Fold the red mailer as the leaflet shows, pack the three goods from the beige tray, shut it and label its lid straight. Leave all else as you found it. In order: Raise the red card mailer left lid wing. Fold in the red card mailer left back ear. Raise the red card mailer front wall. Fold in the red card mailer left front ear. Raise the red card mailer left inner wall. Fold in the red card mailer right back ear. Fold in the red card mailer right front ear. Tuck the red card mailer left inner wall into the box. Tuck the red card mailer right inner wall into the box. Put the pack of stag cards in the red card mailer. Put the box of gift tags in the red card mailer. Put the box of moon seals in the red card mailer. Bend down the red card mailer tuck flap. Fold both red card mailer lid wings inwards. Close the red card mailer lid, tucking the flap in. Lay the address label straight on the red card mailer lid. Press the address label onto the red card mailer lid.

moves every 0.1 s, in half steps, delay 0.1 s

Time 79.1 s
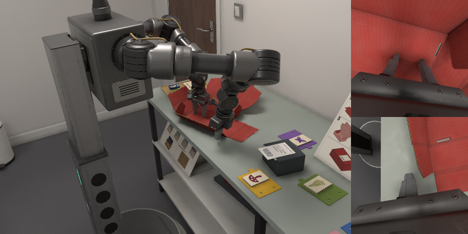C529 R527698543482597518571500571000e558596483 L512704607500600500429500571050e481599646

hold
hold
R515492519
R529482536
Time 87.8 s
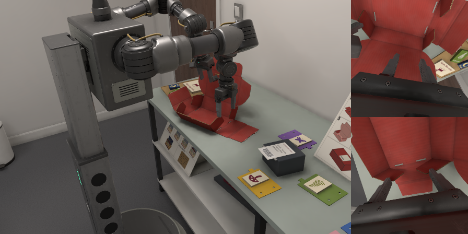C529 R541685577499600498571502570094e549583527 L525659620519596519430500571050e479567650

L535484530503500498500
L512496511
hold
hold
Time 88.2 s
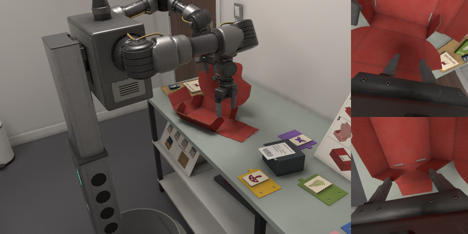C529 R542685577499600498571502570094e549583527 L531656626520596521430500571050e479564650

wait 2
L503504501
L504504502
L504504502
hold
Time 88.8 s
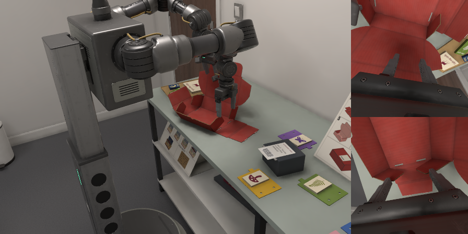C529 R542685577499600498571502570094e549583527 L531656626521596521430500571050e479564650

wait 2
R497516499498500501485
R498518501
R498518501
R498514501499500503500
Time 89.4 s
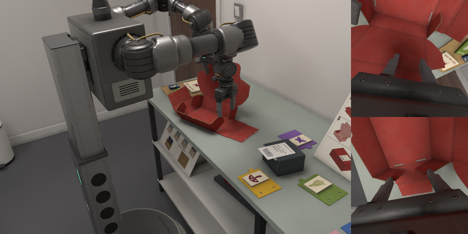C529 R541685577499600498571502570079e549583527 L531656626521596521430500571050e479564650

hold
hold
hold
hold
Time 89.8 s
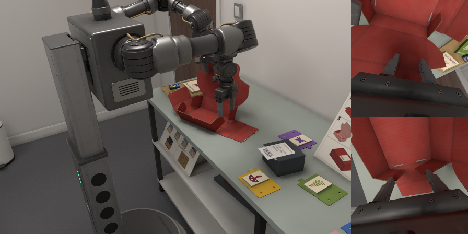C529 R542685577498600498571502570079e549583527 L531656626521596521430500571050e479564650

R497516502498500501486 L501502502
R496520505
hold
hold
hold
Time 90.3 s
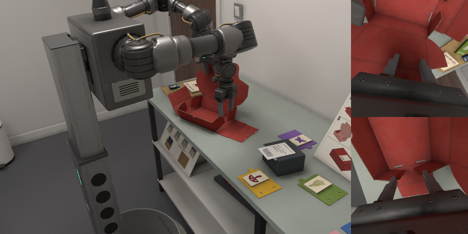C529 R541686578499600498572502570064e548584528 L531656626521596521430500571050e479564650

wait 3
R498518501499498503486 L503502501
R499522503
hold
R498518501498500501500
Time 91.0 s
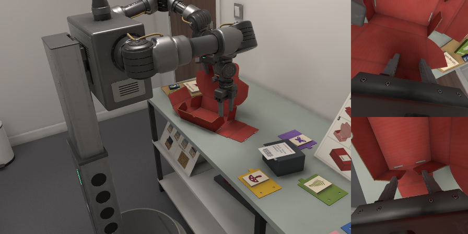C529 R541687578499600499571502570054e548584528 L531656626521596521430500571050e479564650

hold
hold
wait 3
R499520503500500500488
R498522504502500499500
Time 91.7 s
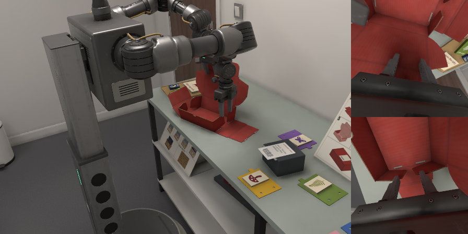C529 R541687578499600499572501570050e548585528 L531656626521596521430500571050e479564650

R498524504
hold
hold
hold
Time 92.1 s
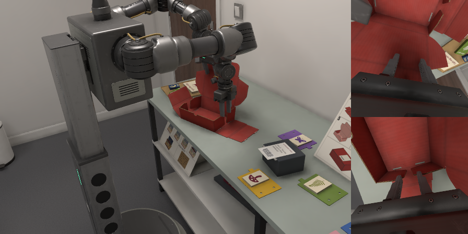C529 R541688578501600500572499570037e548586528 L531656626521596521430500571050e479564650

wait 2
R498522504502498499489 L502502503
R496526505505498497500
R498524504505498497500
L504502502
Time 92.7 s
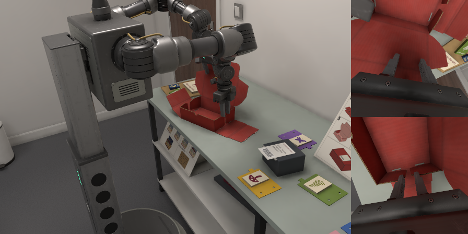C529 R541689579503600503571496570025e548586528 L531656626521596521430500571050e479564650

R499518498500500500500
hold
hold
hold
L503502501
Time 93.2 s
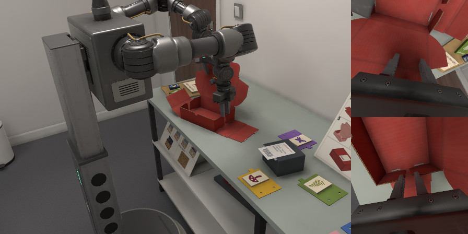C529 R541689579504600504571494570025e549586527 L531656626521596521430500571050e479564650

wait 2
L465506470
L426510441e504478485
L393516432498502497500e499472491
L385522455494502495500
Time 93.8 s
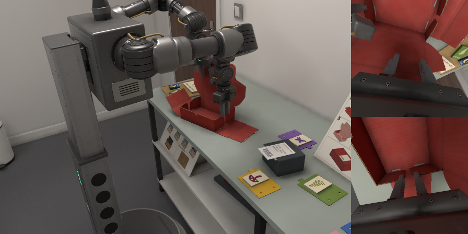C529 R541689579504600504571495570024e549586527 L523657619521596521430500571050e479563649

L387530502489504491500
L396538547484506487500
L403542578480508485500e376566648
L407542588479508483500
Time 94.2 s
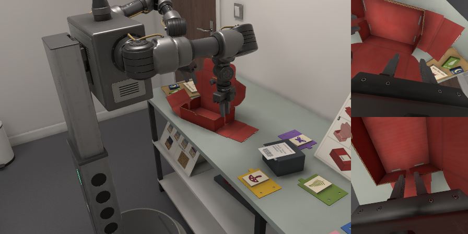C529 R541689579504600504571495570024e549586527 L502663620529595513433510573050e473564658

L410540588480508482500
L410540588482508484500
L412540587482508484500
R500518500 L415536585483506482500
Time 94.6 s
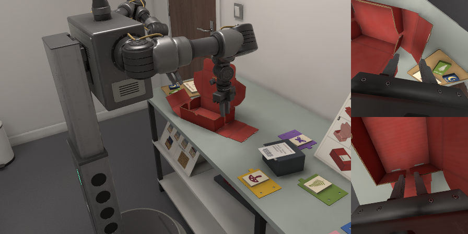C529 R541689579504600504571495570024e549586527 L485670636539592499438527574050e438579685

L442524561488504486500
L474510530
L502502506499502498500
hold
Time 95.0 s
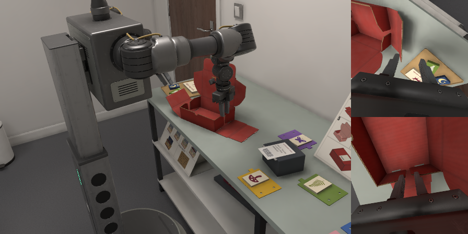C529 R540689580504600504571495570024e549587527 L475674646546588492443536573050e403588692

hold
R502518496 L503502501
L499518503497502499500
L496544505495502496500
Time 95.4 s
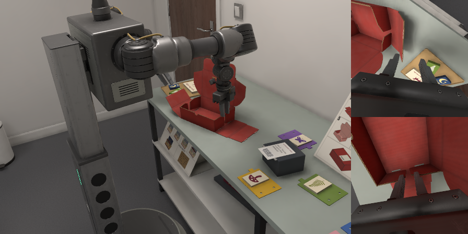C529 R541689579504600504571495570024e549586527 L475674645546588492443536574050e402588692

L496564508491504494500e462536497
L501570504490504490500e469540494
L509566496489504488500e488538493
L522558483489504488500e505542494
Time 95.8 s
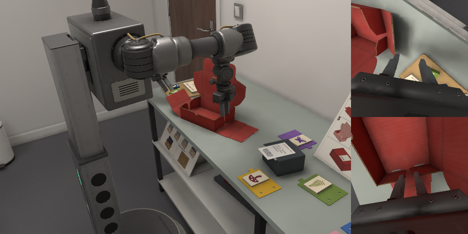C529 R541689579504600504571495570024e549586527 L475685646550586487446542573050e398594691

L535538469488504489500
L545508460485506486500
L552484455484508484500
L554472451483508482500
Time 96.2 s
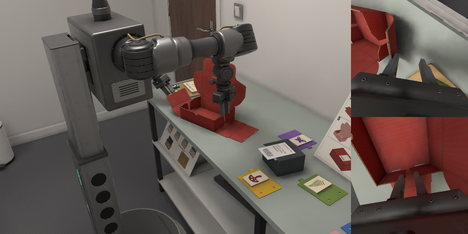C529 R541689579504600504571495570025e549587527 L481690640556580478453552571050e400601690

L559472445480508482500
L568474437479508480500
L575482429480508482500e555532489
L580492426484508484500e571538483
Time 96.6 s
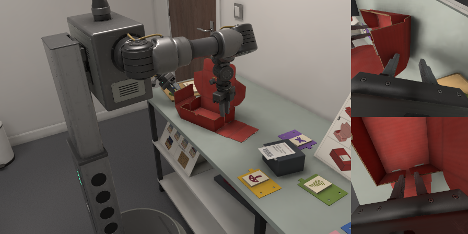C529 R541689579504600504571495570024e549587527 L491685630564569466463566566050e405604690

L565508429493504493500e579534480
L539522437505498507500
L517526450520490523500
L510522469534486535500
